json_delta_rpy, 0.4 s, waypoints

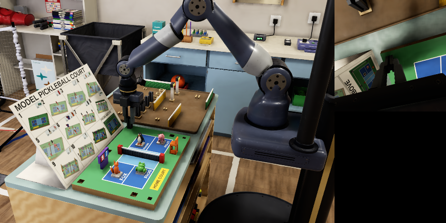R 583 87 62, 0 0 -100, -100 3 0, 17. Base. Camera 120 1118 656, 25 -86 -44, -96 -29 1

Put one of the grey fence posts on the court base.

{"arm": {"position": {"x": 0.2, "y": -0.5, "z": -0.9}, "rotation": {"roll": 0.0, "pitch": 0.1, "yaw": 0.0}, "grip": 0.29}}
